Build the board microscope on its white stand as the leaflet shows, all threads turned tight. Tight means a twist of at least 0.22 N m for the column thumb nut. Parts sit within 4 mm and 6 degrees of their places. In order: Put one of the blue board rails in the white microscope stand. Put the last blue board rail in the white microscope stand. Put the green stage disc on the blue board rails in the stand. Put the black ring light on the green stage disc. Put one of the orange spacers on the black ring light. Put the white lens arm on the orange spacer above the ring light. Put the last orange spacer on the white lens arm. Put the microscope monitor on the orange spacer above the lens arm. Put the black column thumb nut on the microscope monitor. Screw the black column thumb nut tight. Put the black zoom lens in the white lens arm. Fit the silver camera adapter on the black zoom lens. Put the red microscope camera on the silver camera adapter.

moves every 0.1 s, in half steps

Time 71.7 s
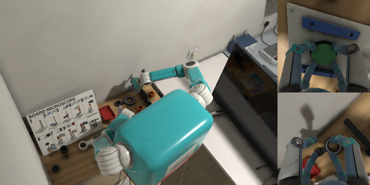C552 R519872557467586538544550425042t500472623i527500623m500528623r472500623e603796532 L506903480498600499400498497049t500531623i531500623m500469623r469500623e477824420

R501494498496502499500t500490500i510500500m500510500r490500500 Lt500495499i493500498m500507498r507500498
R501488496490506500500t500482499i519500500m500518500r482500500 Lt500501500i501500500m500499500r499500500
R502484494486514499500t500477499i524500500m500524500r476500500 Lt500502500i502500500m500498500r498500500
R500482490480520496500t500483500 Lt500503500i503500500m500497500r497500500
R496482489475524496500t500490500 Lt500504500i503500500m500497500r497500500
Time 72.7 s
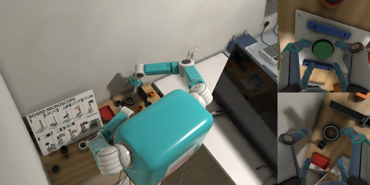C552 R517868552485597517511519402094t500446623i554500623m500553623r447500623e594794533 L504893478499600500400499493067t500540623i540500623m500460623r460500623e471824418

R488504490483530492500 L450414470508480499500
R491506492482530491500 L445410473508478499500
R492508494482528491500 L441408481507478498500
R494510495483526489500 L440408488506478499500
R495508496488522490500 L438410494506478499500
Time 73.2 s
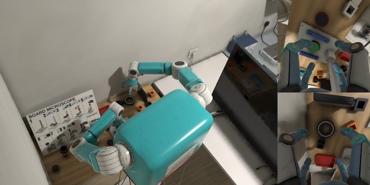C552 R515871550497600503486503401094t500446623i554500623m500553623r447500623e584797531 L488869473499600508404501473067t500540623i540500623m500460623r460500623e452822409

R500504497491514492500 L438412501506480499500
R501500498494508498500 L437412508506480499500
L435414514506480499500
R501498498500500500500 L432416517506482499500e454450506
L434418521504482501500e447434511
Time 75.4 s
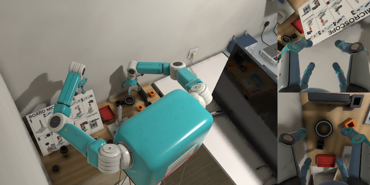C552 R515872550499600500481500402094t500446623i554500623m500553623r447500623e581797530 L435810500490597523430510429067t500540623i540500623m500460623r460500623e430780419

hold
hold
hold
R501504498e500512497 L501504498e498510499
R501518498e502534494 L501518498e501528498
R501534498e502554491 L501534498e503546500
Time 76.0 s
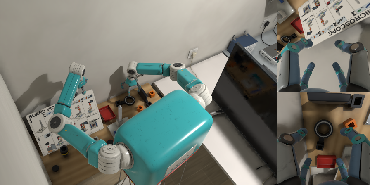C552 R515874550499600500481500402094t500446623i554500623m500553623r447500623e581800529 L435812500490597523431510428067t500540623i540500623m500460623r460500623e431783419

R503546500e500562490 L501546498e503556500
R501548498e499562489 L501548498e503556500
R501544498e499556492 L501542498e503550500
R501538498e499550494 L503536497e500546500
R501530498e503548497 L503530497e502544501
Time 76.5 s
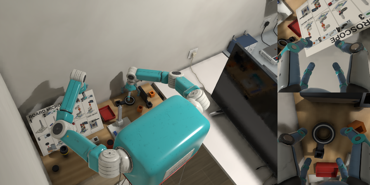C552 R515887550499600500481500402094t500446623i554500623m500553623r447500623e582816527 L435825500490597523431510429067t500540623i540500623m500460623r460500623e431797419

R501518498e504540498 L501518498e500534503
Re501522498
hold
hold
R501498498
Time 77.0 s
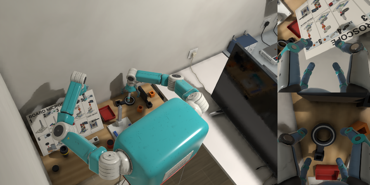C552 R515889550499600500481500402094t500446623i554500623m500553623r447500623e582821527 L435827500490597523431510429067t500540623i540500623m500460623r460500623e432801420

hold
R500508500
R502526501
R502546501501500498500
R502562501
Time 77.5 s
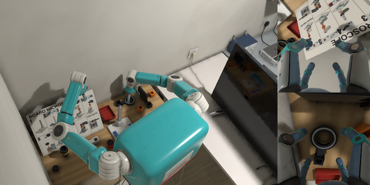C552 R515895551500600500481500402094t500446623i554500623m500553623r447500623e580823525 L435828500490597523431510428067t500540623i540500623m500460623r460500623e432801420

R500562500
R501548498
R501526498
R501508498
hold
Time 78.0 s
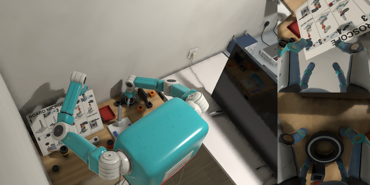C552 R515906551500600500481500402094t500446623i554500623m500553623r447500623e576827521 L435828500490597523431510428067t500540623i540500623m500460623r460500623e432801420

R501498498
hold
Rt500508500i495500500m500495500r505500500
hold
Rt500506500m500495500r505500500
Rt500501500i495500500m500495500r505500500
Ri495500500m500495500r505500500
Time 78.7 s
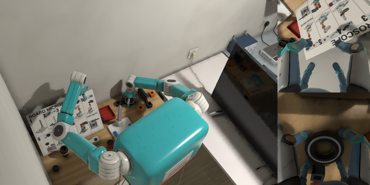C552 R515907551500600500481500402082t500453623i549500623m500548623r452500623e576827521 L435828500490597523431510428067t500540623i540500623m500460623r460500623e432801420

Ri495500500m500495500r505500500
Rt500502500i495500500m500495500r505500500
Rt500504500i499500500m500501500r500500501
Rt500505500i501500500m500501500r499500500
Rt500501500i498500500m500498500r502500500
Rt500510498i483500497m500481497r518500497
Rt500520496i469500492m500467492r532500492
Rt500527493i461500487m500459487r539500487
hold
Rm500461487
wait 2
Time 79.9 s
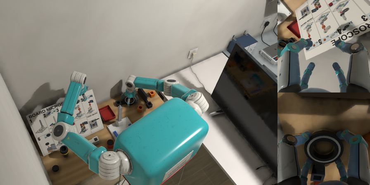C552 R515907551500600500481500402074t500457623i543500623m500544623r456500623e576827521 L435828500490597523431510428067t500540623i540500623m500460623r460500623e432801420

R501484498
R501472498
R501470498
R501474498
R501482498
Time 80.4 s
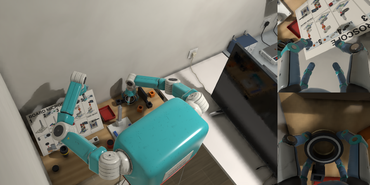C552 R515902551500600500481500402074t500457623i543500623m500544623r456500623e578826523 L435828500490597523431510428067t500540623i540500623m500460623r460500623e432801420

hold
hold
hold
Re496494505
R498496499e496480512
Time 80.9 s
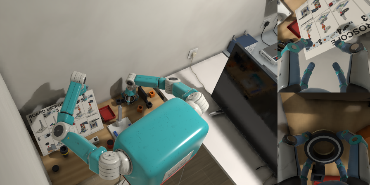C552 R515901551500600500481500402074t500457623i543500623m500544623r456500623e578825524 L435828500490597523431510428067t500540623i540500623m500460623r460500623e432801420

R500496500i463501488r538501487e495472516
Ri463501488r538501487e495470516
Ri463501488r538501487e495468516
Ri463501488r538501487e490468515
Ri463501488r538502487e490470512
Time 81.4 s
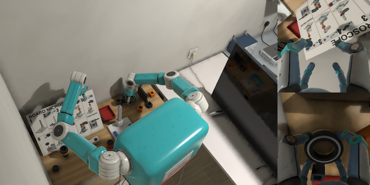C552 R515901551500600500481500402074t500457623i543500623m500544623r456500623e576817528 L435828500490597523431510428067t500540623i540500623m500460623r460500623e432801420

Ri463502488r538502487
Ri463502488r538502487e496490505
Ri463502488r538502487
Ri463502488r538502487
Ri463502488r538502487
Ri463502488r538502487
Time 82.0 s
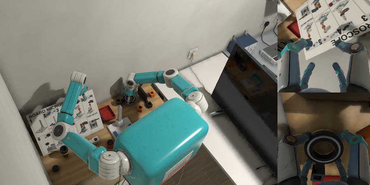C552 R515901551500600500481500402074t500457623i543500623m500544623r456500623e575814529 L435828500490597523431510428067t500540623i540500623m500460623r460500623e432801420

R501486496500504500500i463502488r538502487
R499470492500510500500i463502488r538502487
R499448489502518501500i463502488r538502487
R498430483502528501500i463502488r538502487
R497418475500534500500i463502488r538502487
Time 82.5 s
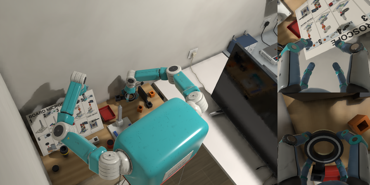C552 R514889548500600501465501406074t500457623i543500623m500544623r456500623e579809532 L435828500490597523431510428067t500540623i540500623m500460623r460500623e432801420

R498414465500534500500i463502488r538502487
R498414458500534500500i463502488r538502487
R500416452500536500500i463502488r538503487
R500418446502536501500i463503488r538503487e511460512
R501420442500536503500i463503488r538503487e510460510
